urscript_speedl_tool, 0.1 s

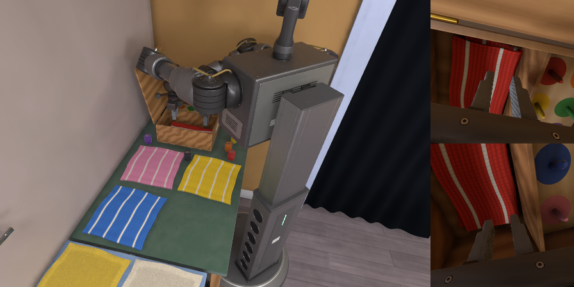R -2 870 1187, 1 100 6, 23 -6 97, 25. L -177 870 1228, 1 100 6, 22 -6 97, 25. Base. Camera 969, 4 65 76, 100 -6 0

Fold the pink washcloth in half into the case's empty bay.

speedl(in_tool([-0.001, 0.001, -0.003, 0.01, -0.04, 0.00]), a=5) # right
rq_move(198) # right
speedl(in_tool([0.000, 0.000, 0.000, 0.00, 0.00, 0.00]), a=5) # left
rq_move(198) # left
set_base([0.000, 0.000, 0.00])
